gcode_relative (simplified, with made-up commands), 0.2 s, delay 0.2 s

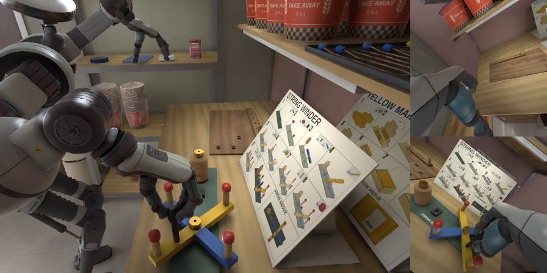R 352 -758 1037, 0 -1 -100, 96 -27 0, 14, tips 21 40 153, 33 74 154, 8 74 154. L 509 15 1203, 0 0 -100, -100 0 0, 119, tips 21 14 152, 30 -130 154, 6 -130 154. Camera 270 -1134 1406, 35 81 -47, 91 -41 -2

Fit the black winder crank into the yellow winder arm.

T1 G91 G1 X-0.6 Y7.6 Z0.0 A0.0 B0.0 C0.0 S0.1
